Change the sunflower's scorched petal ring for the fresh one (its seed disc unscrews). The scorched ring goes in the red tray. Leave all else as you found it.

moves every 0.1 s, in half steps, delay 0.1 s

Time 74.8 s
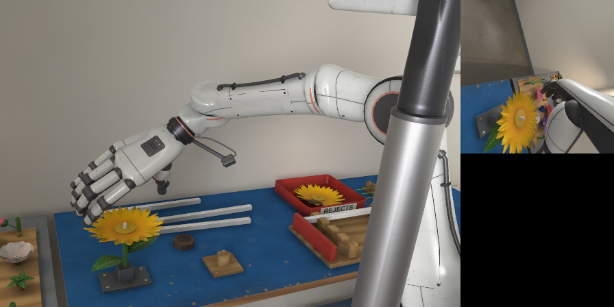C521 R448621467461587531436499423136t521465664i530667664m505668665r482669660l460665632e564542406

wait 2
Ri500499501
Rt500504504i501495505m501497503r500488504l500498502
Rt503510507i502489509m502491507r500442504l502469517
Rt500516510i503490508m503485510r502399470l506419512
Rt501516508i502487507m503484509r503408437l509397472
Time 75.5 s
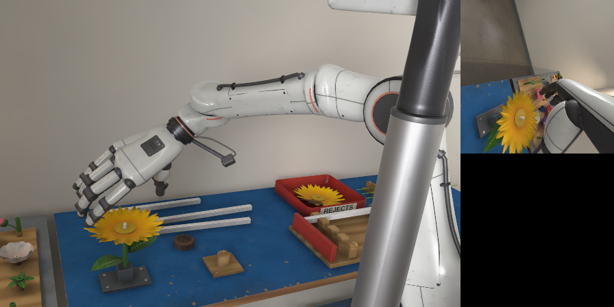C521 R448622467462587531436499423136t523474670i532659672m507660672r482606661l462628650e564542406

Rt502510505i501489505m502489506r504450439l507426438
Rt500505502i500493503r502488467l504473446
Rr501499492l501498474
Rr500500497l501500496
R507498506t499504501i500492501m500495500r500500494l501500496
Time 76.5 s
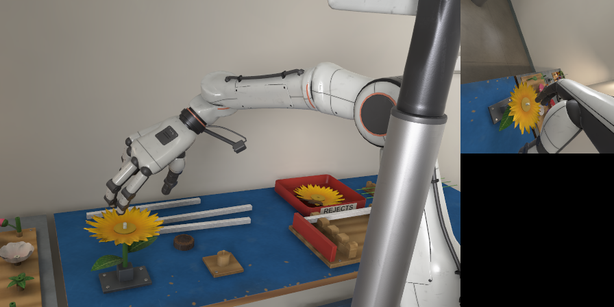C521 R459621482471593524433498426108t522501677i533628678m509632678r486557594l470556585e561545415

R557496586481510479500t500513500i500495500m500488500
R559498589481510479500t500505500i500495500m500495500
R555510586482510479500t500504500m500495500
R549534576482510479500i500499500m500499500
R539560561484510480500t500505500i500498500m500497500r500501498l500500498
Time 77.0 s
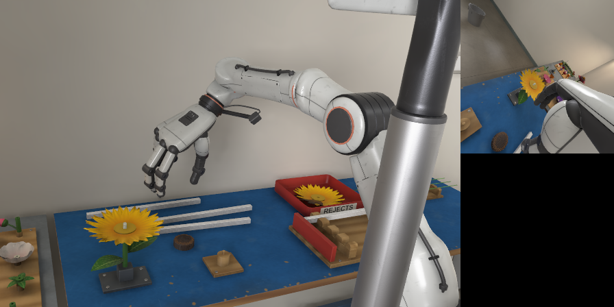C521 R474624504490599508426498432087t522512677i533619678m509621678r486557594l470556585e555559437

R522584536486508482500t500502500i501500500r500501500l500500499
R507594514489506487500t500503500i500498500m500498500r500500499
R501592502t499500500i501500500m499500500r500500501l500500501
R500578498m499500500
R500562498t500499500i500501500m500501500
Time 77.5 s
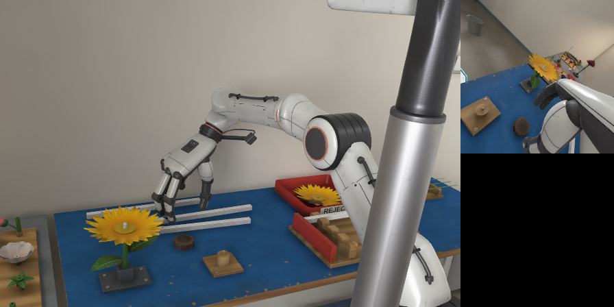C521 R477648509500600499423500436083t521514677i534619678m508619678r486557594l469556584e551569446

R500544498m501500500
R502524499
R502510499
hold
hold
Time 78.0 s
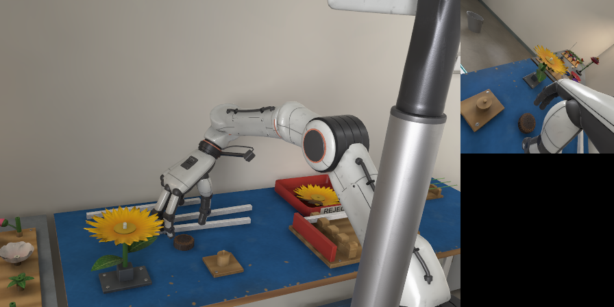C521 R477655509500600500423500436084t521514677i534619678m509619678r486557594l469556585e551570447

R500498498
hold
hold
hold
R501496496
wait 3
R503512497t500504500i500496500m500496500
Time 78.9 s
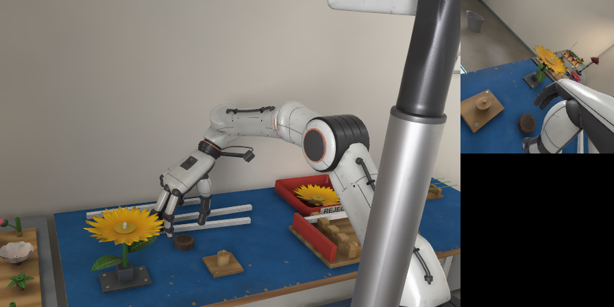C521 R477655508500600500423500436084t521514677i534619678m509619678r486557594l469556585e551570446

R501524494t500505500i500495500m500495500
R501530494t500505500i500495500m500495500
R501528496t500504500i500495500m500495500
R501524496t500504500i500495500m500495500
R501518496t500504500i500495500m500495500
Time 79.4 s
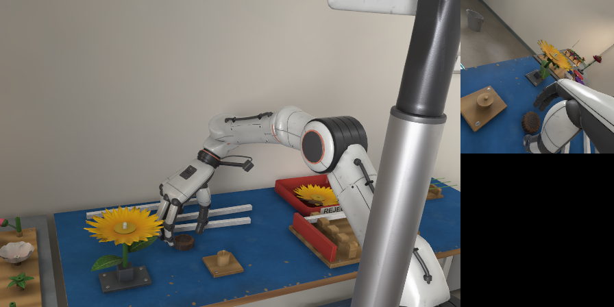C521 R477662508500600500423500436070t522520677i534612678m509612678r486557594l469556585e550571447

R502510499t500504500i500495500m500495500
R502506499t500504500i500495500m500495500
Rt500504500i500495500m500495500
Rt500504500i500495500m500495500
Rt500504500i500495500m500495500
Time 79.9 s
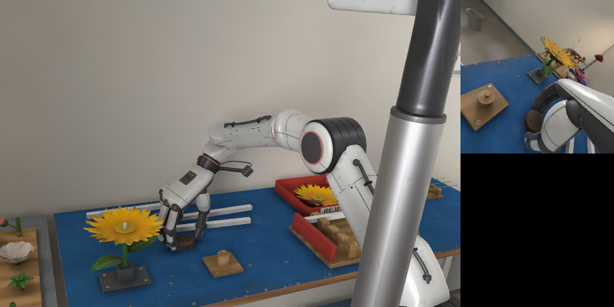C521 R477664508500600500423500436057t522526677i534604678m509604678r486557594l469556585e550571447

Rt500504500i500495500m500495500
Rt500504500i500495500m500495500
Rt500504500i500495500m500495500
Rt499500500i500495500m500501500
Rt500506499i500498499m500498499
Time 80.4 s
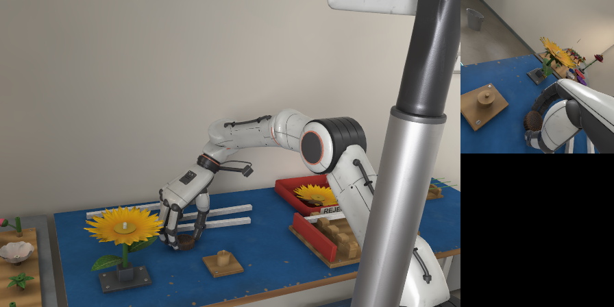C521 R477664508500600500423500436049t522528677i534597678m509599678r486557594l469556585e550571447

R502492499t501516497i499495498m499494497r500500496l501500497
R502486499t502525494i499491497m499489496l501501496
R500476500t502526494i498489497m499488496r500500496
R500472498i499488498m500488497r500500496l501501496
R502466499r500500496
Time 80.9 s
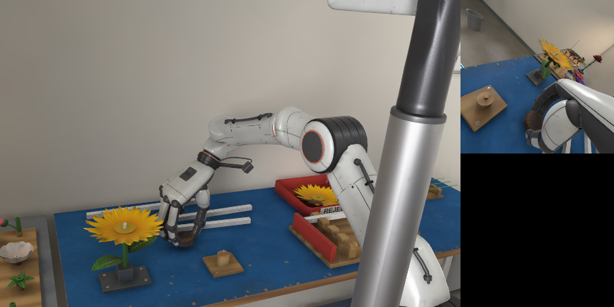C521 R477660508500600500423500436045t522531676i534597678m509599677r486557589l470557580e550570447

R502466499r500501496l501501497
R502478499i498488497r500501496l500501497
hold
Rr499501496l500501497
hold
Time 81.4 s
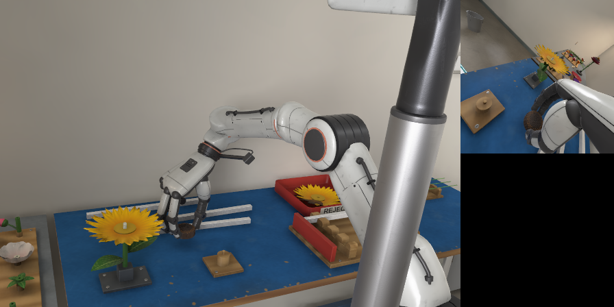C521 R477656508500600500423500436045t522531676i534597678m509598678r486558583l470558575e551569446

R502492499500498500500r499501497l500501497
R502462499500494500500
R501430496500490500500r500502498
R501404496500484500500
R501394496500480498500
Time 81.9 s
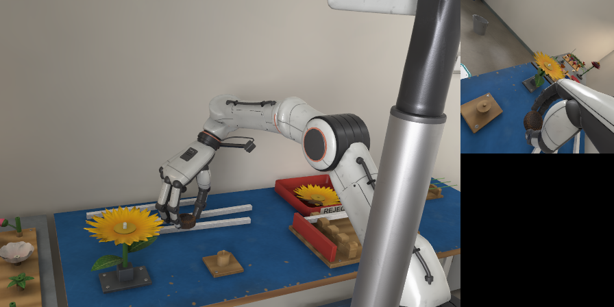C521 R477643507499600500429500430045t522531676i534597678m509598678r486560580l469559572e550569446

R498394491499476498500
R492400482498476500500
R477420461499474498500
R460442435499472498500
R446472417499474498500
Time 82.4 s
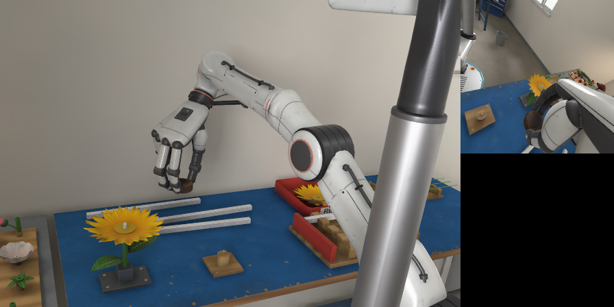C521 R471619500499600501447500415045t522531676i534597678m509598678r486560580l469559572e543577448

R442488410499476498500
R439500405498476500500
R440504407498480500500
R443506412498486500500
R448510419
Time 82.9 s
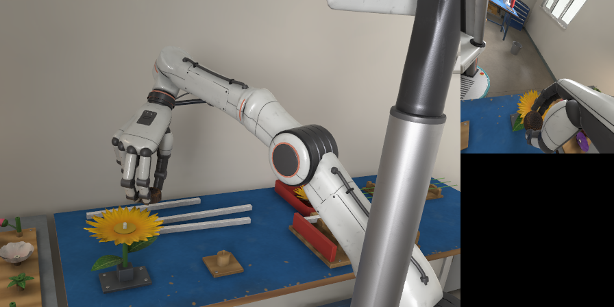C521 R455619476501600501465501406045t522531676i534597678m509598678r486560580l469559572e534574437

R460512437500498502500
R471510452
R484508473
R496506491
hold
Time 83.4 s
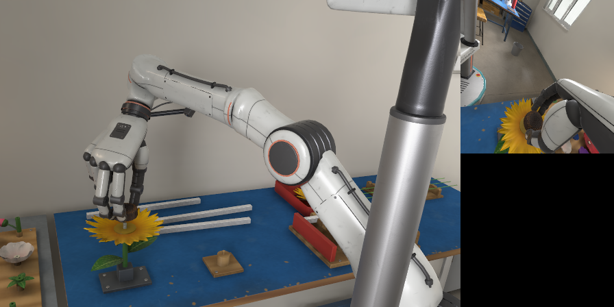C521 R448622465500600501466501406045t522531676i534597678m509598678r486560580l469559572e532570432

hold
hold
R504508501
R506516501
R506516501
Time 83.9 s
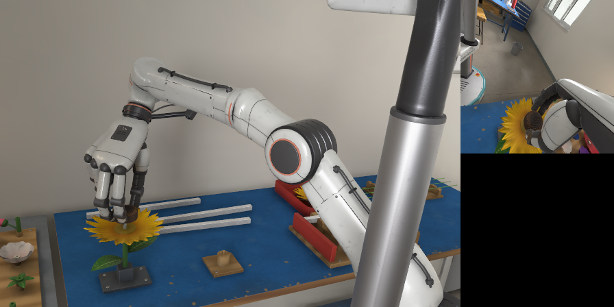C521 R448624466500600500466500406045t522531676i534597678m509598678r486560580l469559572e533569432

R502510500
R502508499
R502508499
R502506499
R502508499
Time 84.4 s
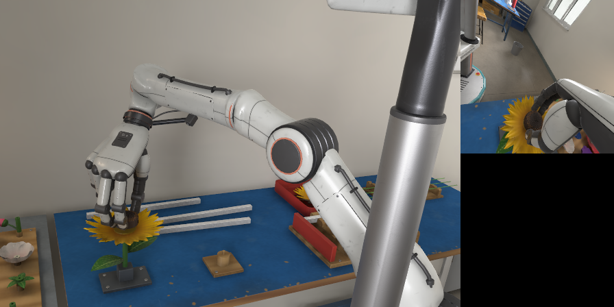C521 R448627466500600500466500406045t522531676i534597678m509598678r486560580l469559572e533569431

R502510499
R502508500500504500500
R504502501500528500500
R504502501500556500500
R504502501500574502500
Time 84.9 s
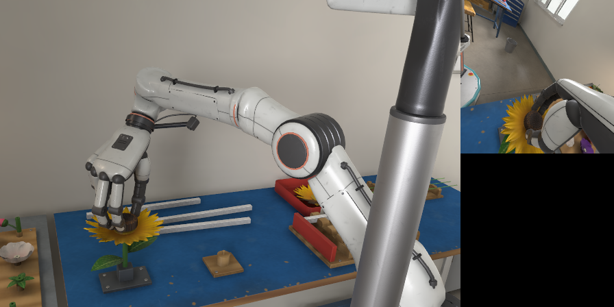C521 R448628465500600500447500415045t521532676i534597678m509599678r486560580l469559572e538562428

R504502501500580502500
R504502499501584502500
R504502499501584502500
R506502499501562502500
R506502501501528502500
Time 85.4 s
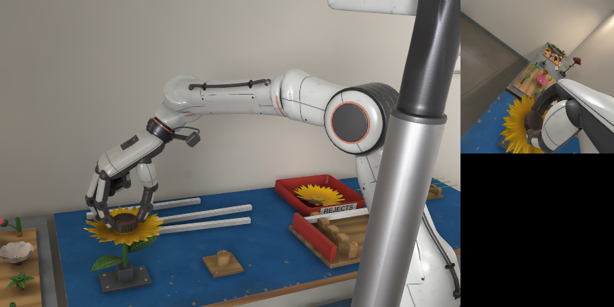C521 R448628465500600499404500471045t521532676i534597678m509600678r486560580l469559572e555547414

Rt503523495i498487496m500486495r500501499
hold
R506502499502500500500t503522496i498487497
Rt501510498i499494499m499493498
Rt500499500i500500501m499500500r500499500
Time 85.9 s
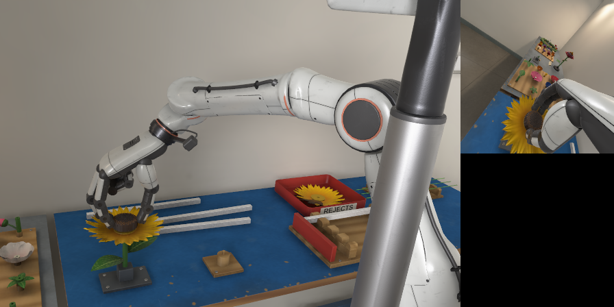C521 R448628465500600500403500474046t521532676i534598678m509600678r486561579l469559572e556546412

R504502501i500501500m500501500
Rt500498500i500501500m500501500
Rt500498500i500501499m500501500
Rt500496500i500502500m500502500
Rt500492500i499509499m500508499r500499502l500499502
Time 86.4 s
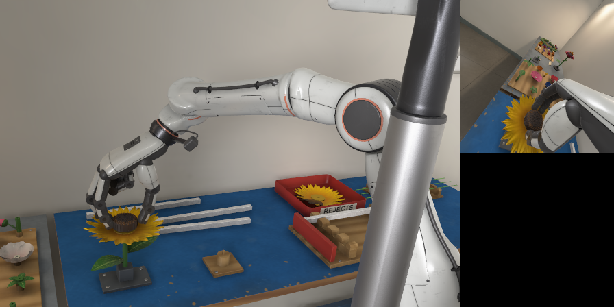C521 R448629466500600500403500474052t521529676i534602678m509603678r486560580l469559572e556546412

Rt500495500i499510499m500509499r500498508l501497508
Ri500507500m500505500r500498507l500498506
Ri500501500l501497505
R495494488498500508500m500498500r500500503l501498504
R486488474495498521500r500500503l501498504
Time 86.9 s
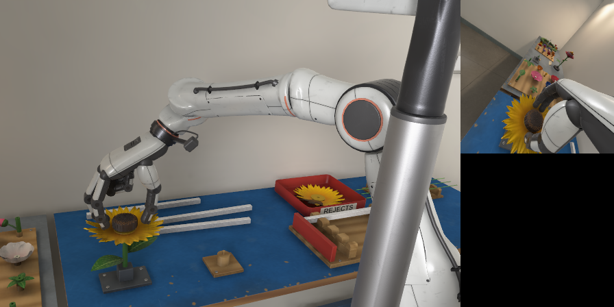C521 R447629465498600499404498474065t521524676i534610678m509610678r486558587l469555580e556546412

R478486464494498525500l501500503
R471490460493498519500r500500503l500501502
R459494465495498511500t500507500r500500503l500501502
R449498479499498506500t498512500
R450500502499496504500t493513500r500500502
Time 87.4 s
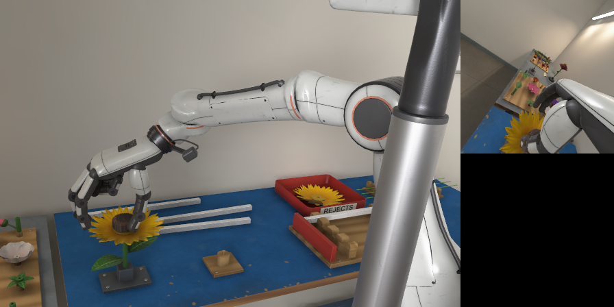C521 R438627456484599495405483473069t529519677i533609678m509609678r486558592l469555584e557545410

R456500526500496502500t490510499
R475500543500496502500t490504499
R496498550501496502500t491498500
R520500546501496502500t493494500
R537500536500496500500t496490501
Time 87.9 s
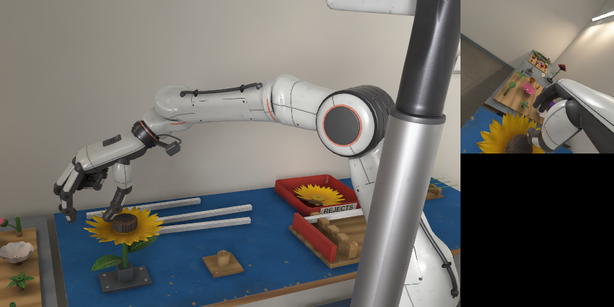C521 R432627465483598495406482470052t517536675i533609678m509609678r486558593l470555585e550550417

R549500518t500486501
R554502499500498500500t504485502
R547502475500496498500t508486502
R534504455t512491502
R511504447499498498500t515497502
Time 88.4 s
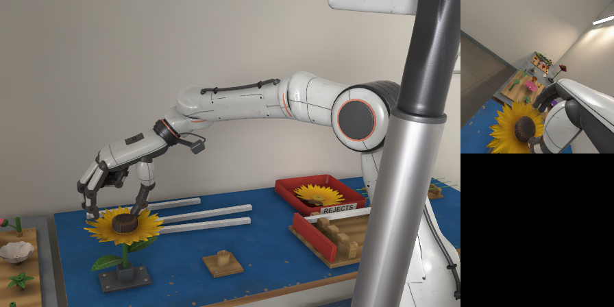C521 R444626464483599495407483467073t512515676i533609678m509609678r486558593l470555585e557546414

R489506446498498500500t514504501
R469506457t510510501
R457504475498498501500t504514500
R455502499498496501500t498514500
R458502519500496502500t495511499
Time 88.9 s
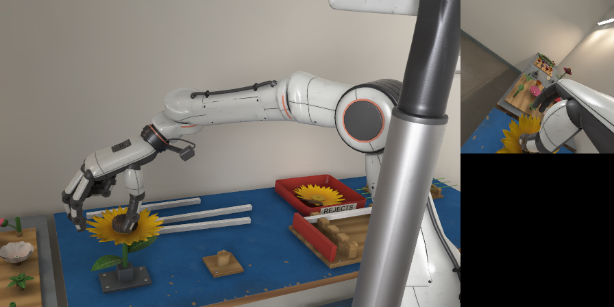C521 R436627455485599494408484465065t532523677i533609678m509609678r486558593l470555585e553547413

R472500536500496502500t493506499
R490500549500496502500t491500500
R515500549t489496500
R535502542501496502500t489490501
R550500525502496500500t492483502
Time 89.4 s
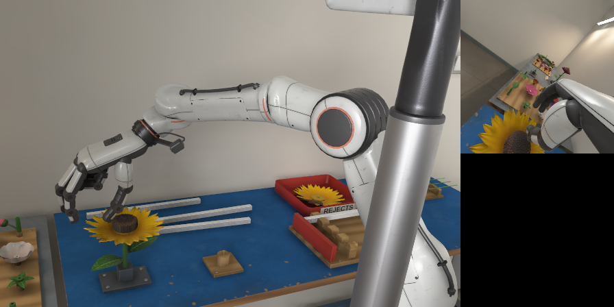C521 R434627466483598494409482463048t518540674i533609678m509609678r486558593l470555585e549552419

R557500504500496498500t499480502
R550504479t506481502
R537506458499498498500t510487501
R515506446498498500500t513494501
R492506447498496500500t513502501
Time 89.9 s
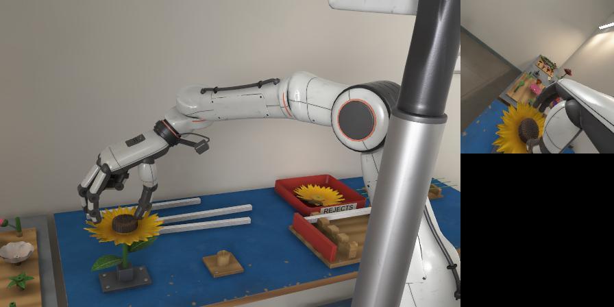C521 R444626461484598494410483460078t516511676i533609678m509609678r486558593l470555585e556547414

R474504456t510508501
R460504472498498500500t505513501
R454504493498496501500t500515501
R455504516t496513500
R469502536500496502500t493508500
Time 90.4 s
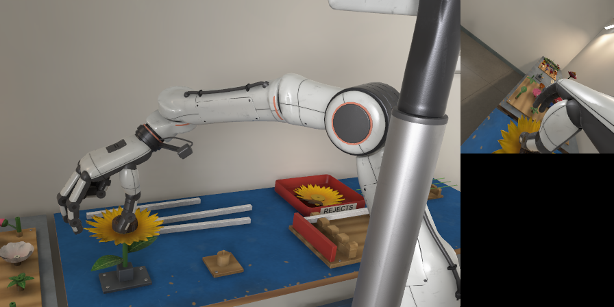C521 R434627456485599493411483458062t532526677i533609678m509609678r486558593l470555585e550550415

R488500549t491502500
R510500550501496502500t488497500
R531502543t489491500
R547500528500496500500t492484501
R556500508t499481501
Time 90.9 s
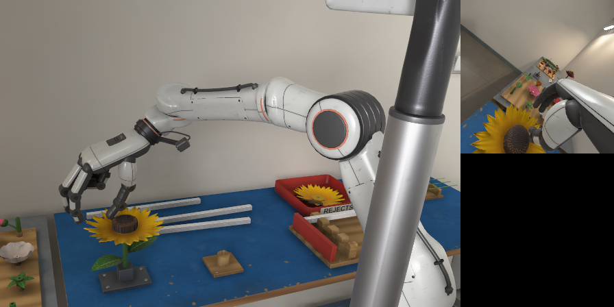C521 R436626466484598492412482455053t512535675i533609678m509609678r486558593l470555585e548553421

R554504482500496498500t506482502
R541506461t509486502
R519508449499498498500t513493502
R499508446t514500501
R476508455498498500500t512507501
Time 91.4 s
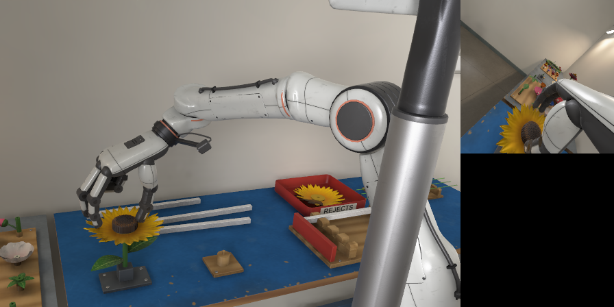C521 R444626458485599493413484453079t521509677i533609678m509609678r486558593l470555585e555547415

R461504468498496501500t506512500
R453502489t501516500
R452500511498496501500t496519500
R463500532t490515499
R482500547499496504500t486511499
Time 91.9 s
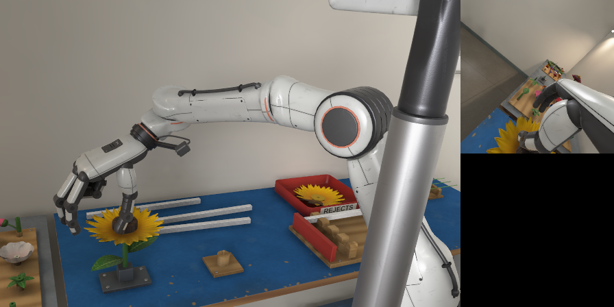C521 R434627456487599491414484452065t542523676i533609678m509609678r486558593l470555585e547552418

R501498554501494504500t480508500
R519498556t471504501
R538496548506492501500t463498501
R550496539510490494500t457489502
R556496530514490485500t454478503
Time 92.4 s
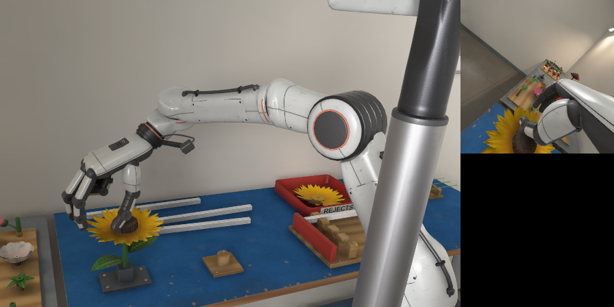C521 R439629461488599490414485452036t547553670i533609678m509610678r486558593l470555585e548553420

R559496527520490478500t453466504m500499500
R550504525518490478500t460454504
R523526508t477456501
Rt504485501
Rt518506503
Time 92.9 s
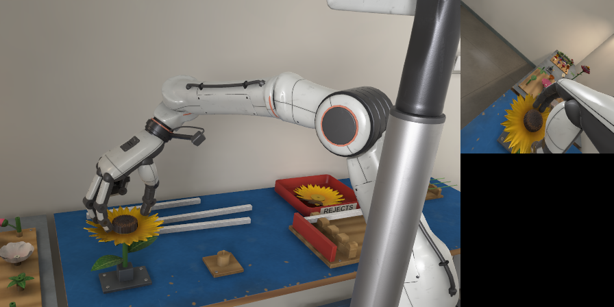C521 R448629466500600500415500448078t499510674i533609678m509609678r486558593l470555585e550551419

Rt521513503
R502498499t513510501
hold
R503498497t502502500
hold
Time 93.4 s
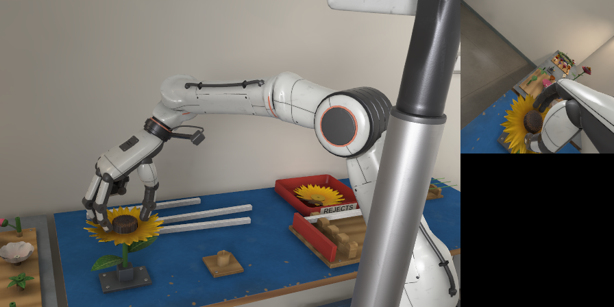C521 R448629465500600500415500447065t521523676i533609678m509609678r486558593l470555585e550551419

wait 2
R500500498t500503500i500498500m500497500
Rt500505500i500496500m500495500
R502500499
Rt500504500i500496500m500495500
Rt500504500i500496500m500495500
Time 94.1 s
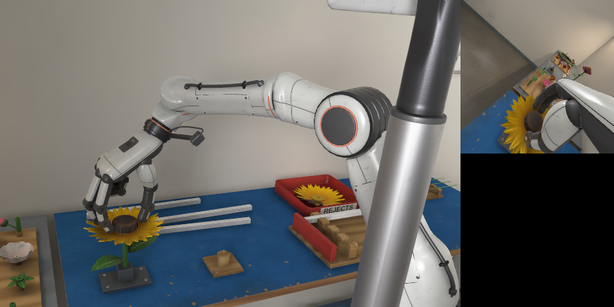C521 R448629465500600500415500447056t521528677i533606678m509605678r486558593l470555585e550551419

Rm500495500
Rt500504500i500497500m500499500
R502498500500504500500t500499500i500497501m500501500
R502498500500520500500i500497501
R500498498500538500500i500496500
